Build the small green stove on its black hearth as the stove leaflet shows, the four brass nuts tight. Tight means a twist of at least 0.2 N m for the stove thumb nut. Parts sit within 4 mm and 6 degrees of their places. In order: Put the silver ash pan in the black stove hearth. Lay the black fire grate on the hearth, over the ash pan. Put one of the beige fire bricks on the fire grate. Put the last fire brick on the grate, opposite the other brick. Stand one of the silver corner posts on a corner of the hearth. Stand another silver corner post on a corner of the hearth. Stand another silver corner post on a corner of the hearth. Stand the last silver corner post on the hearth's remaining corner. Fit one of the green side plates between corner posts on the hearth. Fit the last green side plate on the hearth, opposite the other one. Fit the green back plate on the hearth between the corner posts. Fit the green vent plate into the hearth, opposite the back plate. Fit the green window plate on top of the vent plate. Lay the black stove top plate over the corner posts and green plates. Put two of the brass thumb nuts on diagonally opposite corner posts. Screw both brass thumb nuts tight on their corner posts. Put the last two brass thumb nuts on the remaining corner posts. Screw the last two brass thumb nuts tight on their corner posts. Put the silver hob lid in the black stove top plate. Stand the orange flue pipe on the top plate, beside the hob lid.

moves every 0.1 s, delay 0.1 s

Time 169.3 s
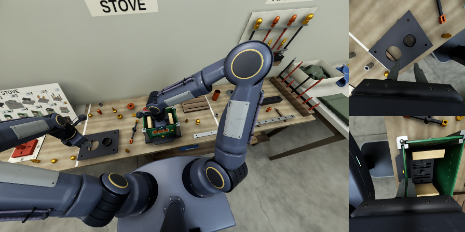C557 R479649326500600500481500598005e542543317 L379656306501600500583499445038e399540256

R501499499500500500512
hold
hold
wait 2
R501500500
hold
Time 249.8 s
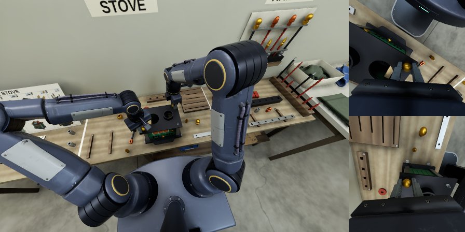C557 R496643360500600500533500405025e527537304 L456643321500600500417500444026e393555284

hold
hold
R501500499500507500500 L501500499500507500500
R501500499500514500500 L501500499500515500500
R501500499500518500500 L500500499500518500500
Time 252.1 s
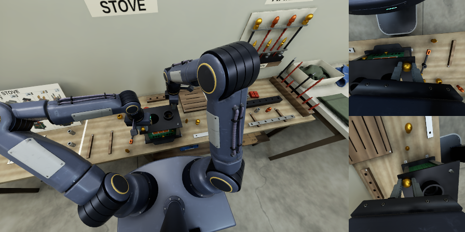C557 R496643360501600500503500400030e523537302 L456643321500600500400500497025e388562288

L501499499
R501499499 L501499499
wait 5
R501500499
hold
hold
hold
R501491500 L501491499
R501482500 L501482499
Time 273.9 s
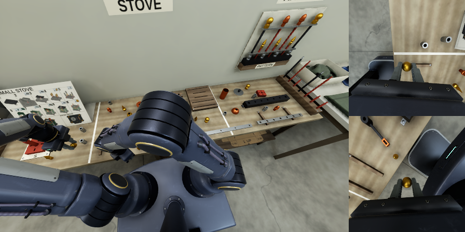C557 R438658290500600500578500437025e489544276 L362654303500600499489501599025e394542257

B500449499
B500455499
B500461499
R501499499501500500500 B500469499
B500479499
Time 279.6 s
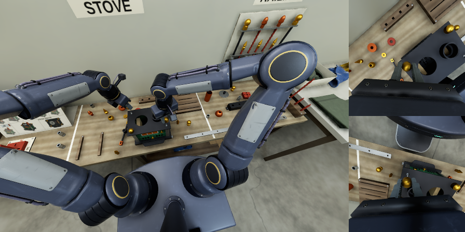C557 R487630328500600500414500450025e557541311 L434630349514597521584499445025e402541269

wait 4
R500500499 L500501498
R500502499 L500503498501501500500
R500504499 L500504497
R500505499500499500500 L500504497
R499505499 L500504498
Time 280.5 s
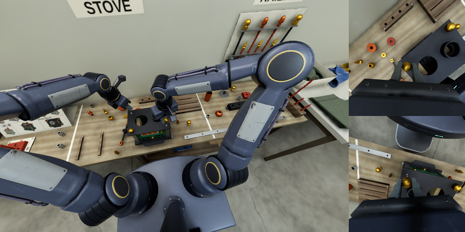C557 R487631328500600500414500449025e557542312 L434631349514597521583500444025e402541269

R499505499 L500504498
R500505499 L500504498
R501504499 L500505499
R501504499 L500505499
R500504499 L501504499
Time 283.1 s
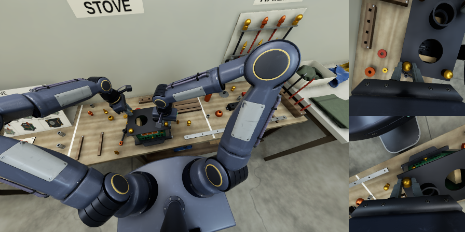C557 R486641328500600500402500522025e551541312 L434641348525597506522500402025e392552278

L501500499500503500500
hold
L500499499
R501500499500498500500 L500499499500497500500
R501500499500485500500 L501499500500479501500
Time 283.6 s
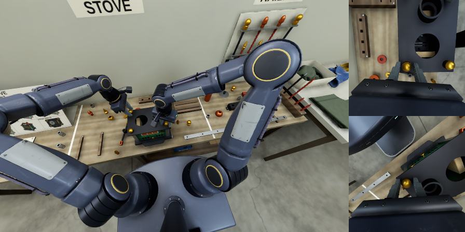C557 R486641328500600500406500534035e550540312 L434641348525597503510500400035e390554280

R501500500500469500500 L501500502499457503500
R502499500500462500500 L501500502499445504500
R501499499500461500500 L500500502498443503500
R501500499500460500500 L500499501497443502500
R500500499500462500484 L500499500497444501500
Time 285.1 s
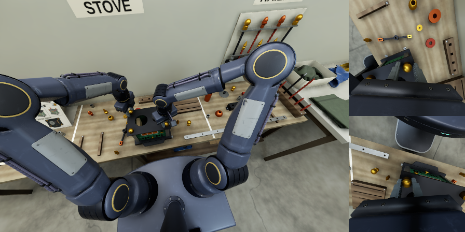C557 R486642328500600500415500447025e554545317 L433642348494600501516500599035e418540284

L501499499501444497500
L502499499502447497484
L502500499502466498500
L500499499501486499500
hold
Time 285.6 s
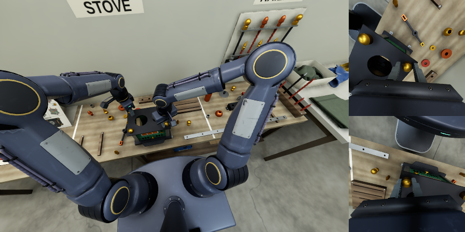C557 R486641328500600500415500447025e554545317 L434641348500600500430499572032e422538284

hold
hold
L500499499500501500491
hold
hold
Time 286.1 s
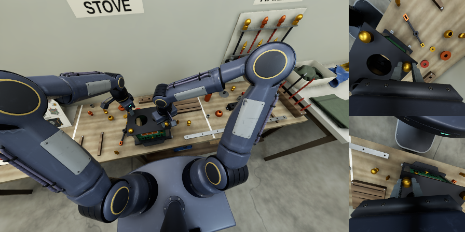C557 R486641328500600500415500447025e554545317 L433641348500600500429500570025e422538283

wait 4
R500499499500525500500 L500499499500524500500
R500499499500549500500 L500499499500549500500
R500499499500558500500 L500499499500558500500e484506501
R500499499500559500500 L501499499500559500500
R500499499500559500500 L501499498500559500500
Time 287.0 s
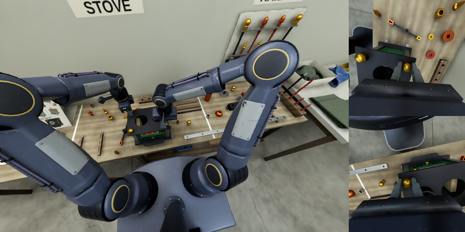C557 R486641328500600500400500503025e551542313 L433642348500600501479499598025e418540284

R500499499500559500500 L501499498500559501500
R500499499500560500500 L501499498500560501500
R500499499500559500500 L501499498499560500500
R500499499500558500500 L500499498499559500500
R500499499500559500500 L500499498499559501500e485508502
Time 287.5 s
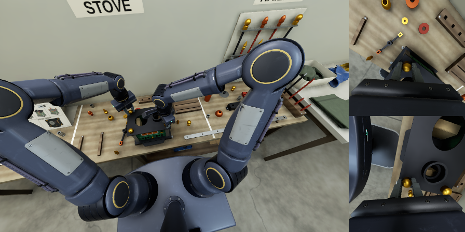C557 R486641328500600500458500591025e547537307 L433642348500600501578500562025e412542284

R500499498500559500500 L500499498500559501500
R500499498500559500500 L500500498500559500500
R500499498500559500500 L500500498499558501500
R500499498499559500500 L500500498499558501500
R500499498500559500500 L500500498500559500500
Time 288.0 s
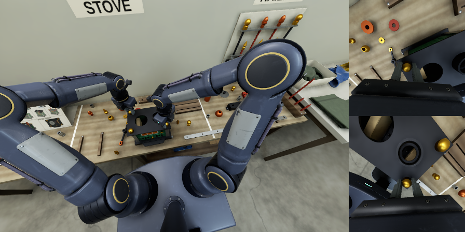C557 R486642328500600500563500577025e542534301 L434642348500600501590500457025e405546284

R500499498500558500500 L499500498500559500500
R500499498500559501500 L499500498500560501500e486511503
R500499498500559500500 L499500498500558501500
R500499498500559500500 L499500498500559501500
R500499498500559500500 L499500499500559501500
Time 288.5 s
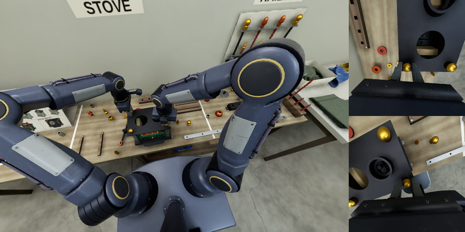C557 R486642328500600500597500477025e536532295 L434642348500600501501501400025e398551285

R500499498500558500500 L499500499500558501500e487514503
R500499498500559500500 L499500499500559501500
R500499498500558501500 L499500499500558501500
R500499498500555501510 L499500499500555500510
R500499498500534500500e494499497 L500500499500534500500
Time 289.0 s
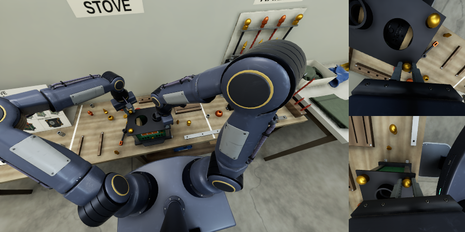C557 R486641328500600500523500403025e531531289 L434642348500600501411500454025e392557286

R500499498500513500500 L500500499500513501500
hold
hold
L501499499500500500500
R501500500500496500500 L501499499500496500500
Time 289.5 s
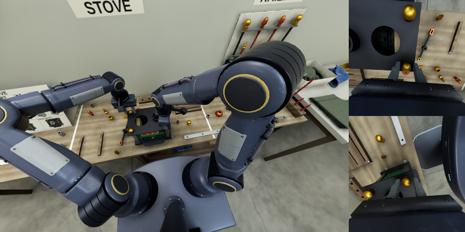C557 R486642328500600500492500400035e530531288 L433642348500600501401500483035e390559287

R501500500500475500500 L501499499500475500500
R501500499500453500500 L501499499500453500500e508492499
R501499499500444500500 L501499500500444500500
R501499499500442500500 L501499500500442500500
R501499499500442500500 L501499499501441500500
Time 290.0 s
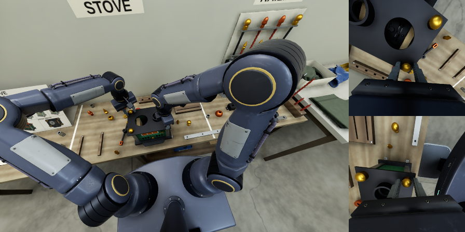C557 R486642328500600500549500413035e533531292 L433642348500600500427500432035e393556286

R500500499500441500500 L501499499501441500500
R500500499500441500500 L500499499500441500500e509492499
R501499500500442500500 L500499499500442499500
R501499500500441500500 L501499499500441499500
R501500499500441500500 L501499499500441500500
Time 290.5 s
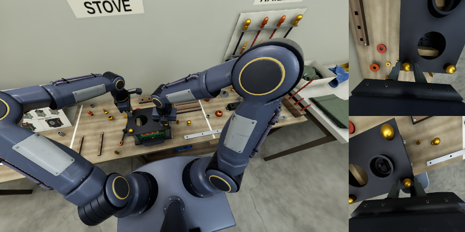C557 R486642328500600500600500505035e539533298 L433642348500600500529500404035e400550285

R500500499500441500500 L501499500500441500500
R500499499500441500500 L500499499500441500500
R501499499500442500500 L500499499500442500500
R501500499500442500500 L501499499500442500500e509495500
R500500499500442500500 L501499499500442500500
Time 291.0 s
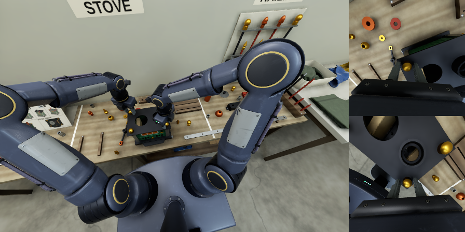C557 R486642328500600500539500592035e544536304 L433642348500600500599500484035e407545284

R500499499500441501500 L500499499500441500500
R501499499500441501500 L500499499501441500500
R501500499501441500500 L501499499501441500500
R500500499501441500500 L501500499500441500500
R500499499500442500500 L500500499500442499500
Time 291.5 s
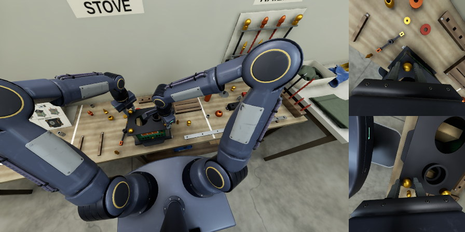C557 R486642328500600500427500568035e549540311 L434642348500600501549500587035e415541284

R501499500500442500500 L500499500500442499500
R501500499500442500500 L501499499500442500500e510497501
R500500499500440500500 L501500499500440500500
R500499499500446500484 L500500499500446500484
R500499499500466500500 L500499499500466500500
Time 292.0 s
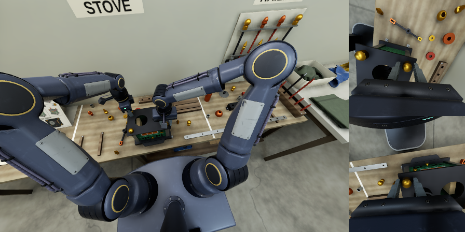C557 R486642328500600500403500475035e553544316 L434642348500600500453500588035e420539284

R501500500500487500500 L500499499500487500500
hold
R500499499
hold
hold
R500499499500501501492 L500499499501501500490
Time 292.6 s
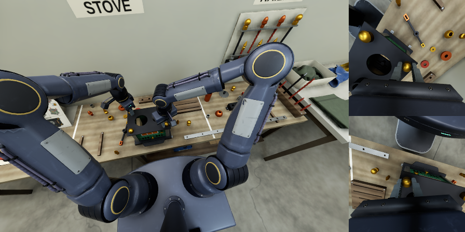C557 R486642328500600500415500447025e554545318 L433642348500600500428500570026e422539284

hold
L500499499500500501500
R500499499500500500500
hold
R500499498500504500500 L500499499500504500500
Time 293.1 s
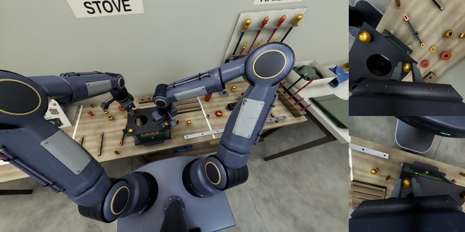C557 R486642328500600500415500448025e554545318 L433642348500600500429500570025e422539284

R500499498500524500500 L500499499500525500500
R500499498500546500500 L500499499500547500500
R500499498500557500500 L500499499500557500500
R500499498500560500500 L500499499500559500500
R500499498500560500500 L501499498500559500500e484506501
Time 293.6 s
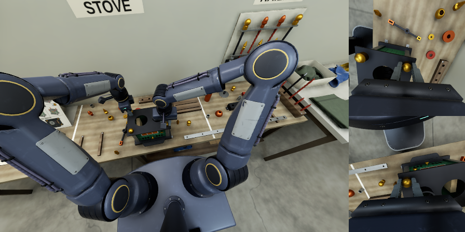C557 R486642328500600500400500502025e552542314 L433642348500600500479500598025e418540284

R500499498500560500500 L501500498500560500500
R500499498500560500500 L501500498500560500500
R500499498500560500500 L501500498500560500500
R499499498500559500500 L500500498500560501500
R499499499499559500500 L500500498500559501500
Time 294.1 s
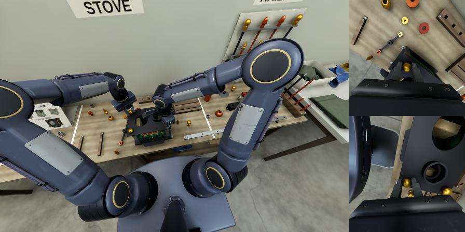C557 R486642328500600500459499591025e547538307 L433642348500600501579500562025e411543284

R499500499499560500500 L500500498499559500500
R500500499500558500500 L500500498499558500500e486509502
R500500499500559500500 L500500498500560501500
R500500499500559500500 L500500498500559501500
R500500499500559500500 L500500498499559501500
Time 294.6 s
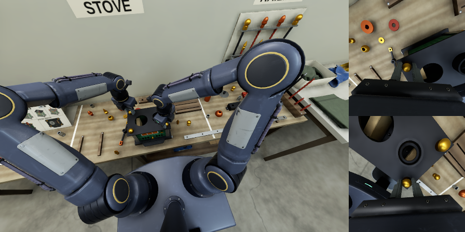C557 R486642328500600500563500578025e542535302 L434642348500600501590500457025e404546285

R500500499500560500500 L500500498500560501500e486511503
R500500499500559500500 L499500498500559501500
R500500498500559500500 L499500498500559501500
R500500498500559500500 L499500498500559501500
R500500498500558500500 L499500498500558501500
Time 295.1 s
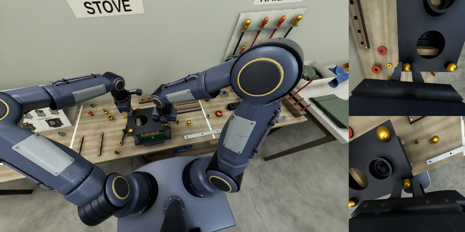C557 R486642328500600500597500477025e537532296 L434642348500600501501501400025e398552285

R500500498500558500500 L499500499500558501500e487514503
R500500498500559500500 L499500499500559501500
R500500498500559500500 L499500499500559501500
R500500498500556500510 L500500499500556501510
R500500498500534500500 L500500499500534500500
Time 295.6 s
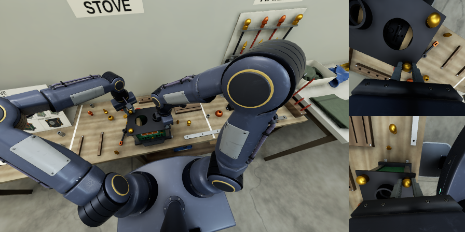C557 R486642328500600500522500403025e531531289 L434642348500600501411500455025e391558286

hold
hold
L500499499500500501500
R501499500
R501499500500496500500 L501499499500496500500
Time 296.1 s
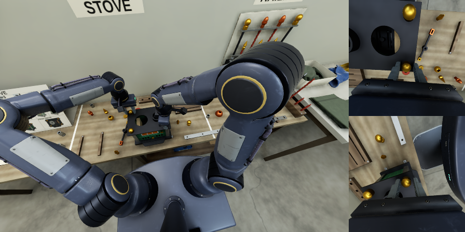C557 R486642328500600500493500400035e529531288 L433642348500600501401500484035e390559287

R501499499500476500500 L501500499500475499500
R501500499500453500500 L501499499500453500500e507492500
R501500499500442500500 L501499500500442500500
R501500499500442500500 L501499500500442500500
R501499499500442500500 L501499499500442500500
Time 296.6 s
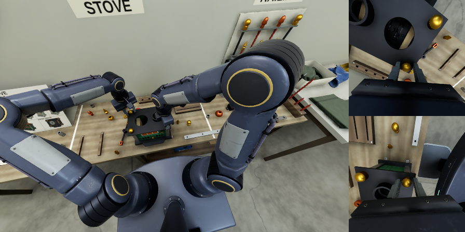C557 R486642328500600500558500419035e533532293 L433642348500600500435500424035e394555286

R501499500500441500500 L501499499500441500500
R500499500500441500500 L501499499500441500500
R500499499500440500500 L501499499501440500500e510492498
R501500499500441500500 L501499499501441500500
R501500499500441500500 L500499499500441500500
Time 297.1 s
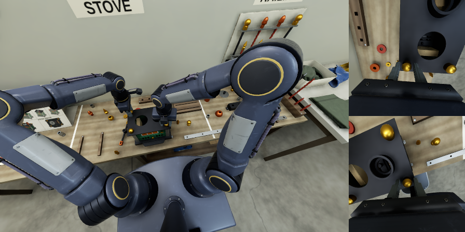C557 R486642328500600500600500505035e538533298 L434642348500600500528501404035e400550285

R501499499500441500500 L500499500500441499500
R500499499500441500500 L501500499500441499500
R500500499500440500500 L501499499500440500500
R501500499500442500500 L501499499500441500500
R501500499500442500500 L500499499500441500500
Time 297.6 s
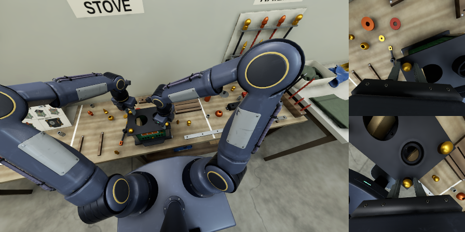C557 R486642328500600500529500596035e544536305 L434642348500600500600500494035e408545285

R500499499500441500500 L500499499500441500500e509495500
R500499500500442500500 L500499499501442500500
R501500500500440500500 L501500499501441500500
R501500499500440501500 L501499499500440500500
R501499499500442501500 L500499499500442499500
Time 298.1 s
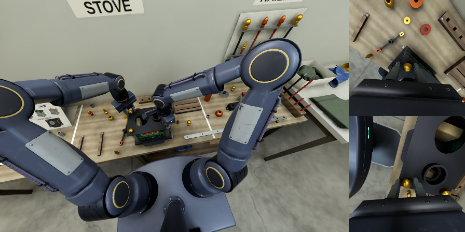C557 R486642328500600500435500576035e548539310 L434642348500600501558500581035e413542284

R500499499501441500500 L500499499500441499500
R500500499501442500500 L501500499500442500500
R500500499500441500500e510513516 L501500500500441500500e511497501
R501499499500446500484 L501499499500446500484
R500499499500467500500 L500499499500467500500
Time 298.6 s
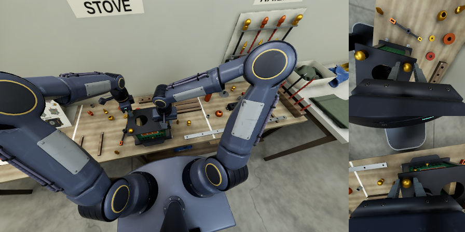C557 R486642328500600500403500475035e553544316 L434642348500600500452500588035e420539284

R500500499500488500500 L500499499501488500500
R500500499
hold
hold
R500500499500501500491 L500500499500501500492
hold
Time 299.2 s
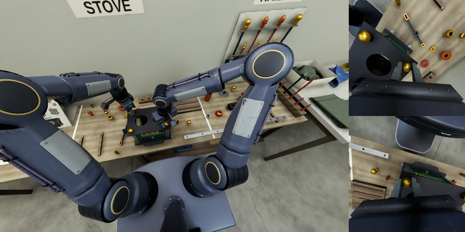C557 R486642328500600500415500447025e554546318 L433642348500600501428500570025e422539284

hold
R500500499500524500500 L500500499500524501500
R500500499500549500500 L500500499500549501500
R500500499500559500500 L500500498500559500500
R500500499500559500500 L500500498500560500500
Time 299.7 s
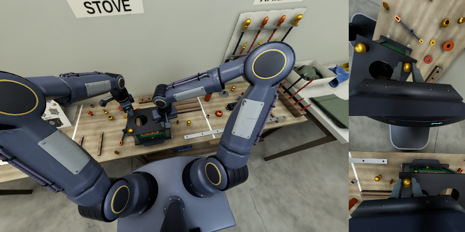C557 R486642328500600500402500481025e552544316 L433642348500600501458499591025e419539284

R500500499500558500500 L500500498500558501500e485506502
R500500499500560500500 L500500498500560501500
R500500499500559500500 L500500498499559500500
R500500499500559500500 L500500498499559500500
R500500499500559500500 L500500498500559501500
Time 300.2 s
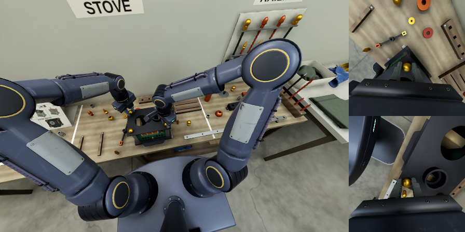C557 R486642328500600500439500579025e548539309 L433642348500600501563499578025e412542284

R500500499500559500500 L500500498500559501500
R500500498500559500500 L500500498499560501500
R500500498500559500500 L500500498499559501500e486510502
R500500499500559500500 L500500498499559501500
R500500499500558500500 L500500498500558501500
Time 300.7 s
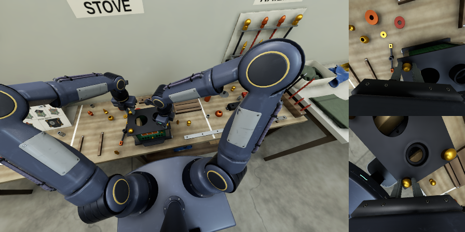C557 R486642328500600500554500584025e542535302 L434642348500600501595500468025e404547285

R500500498500560500500 L500500498500560500500
R500500498500560500500 L500500498500560501500
R500500498500559500500 L500500498500559501500
R500500498500559500500 L500500498500559501500e485512504
R500500498500558500500 L500500499500558501500
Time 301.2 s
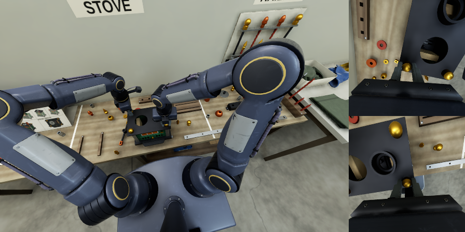C557 R486642328500600500600500499025e538533297 L434642348500600501523501403025e400550285

R500500498500558501500 L500500499500558500500
R500500498500558501500 L500500499500558500500
R500500498500559500500 L500500499500559501500
R500500498500558500500 L500500499500559501500e488515504
R500500498500555500510 L500500499500556501510
